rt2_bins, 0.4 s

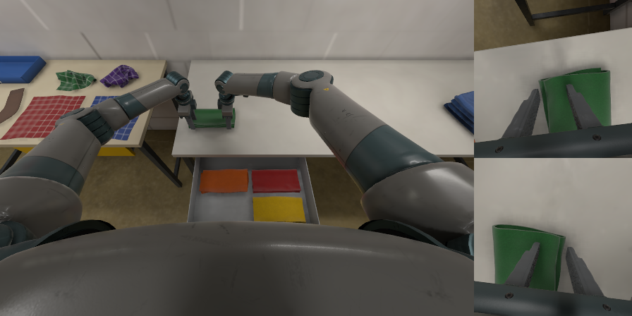R 704 43 848, 7 0 -100, -100 0 -7, 49. L 704 235 847, 7 0 -100, 100 0 7, 50. Base. Head 0 62. Camera 122 2 1547, 47 0 -89, 0 -100 0

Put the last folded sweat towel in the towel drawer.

0 128 128 125 128 128 128 157 128 128 125 128 128 128 156 128 128 128 128 128
